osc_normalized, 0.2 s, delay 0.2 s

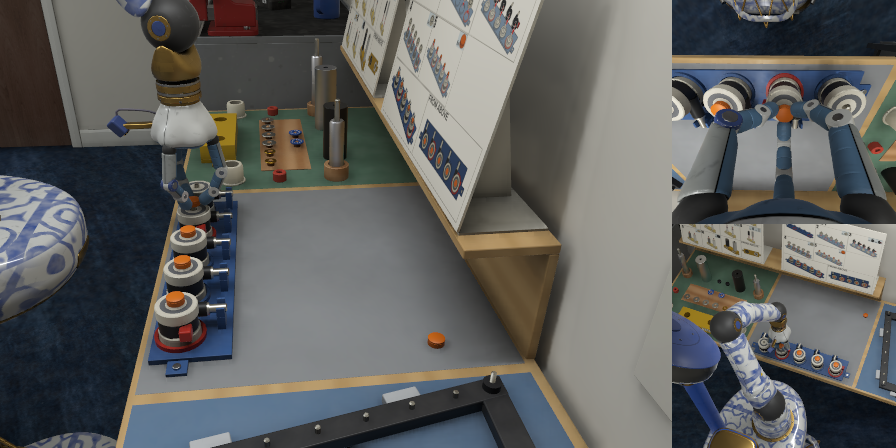R 381 97 79, 1 -1 -100, 49 87 0, 17, tips 0 -16 147, 15 9 146, -14 8 146. Base. Camera 490 -719 479, 12 86 -49, 99 -13 1

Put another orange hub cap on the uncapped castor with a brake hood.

[0.002, 0.002, -0.007, 0.000, 0.000, 0.000, 0.97, 0.000, 0.000, 0.000, 0.000, 0.000, 0.000, 0.000, 0.000, 0.000, 0.000, 0.000, 0.000]
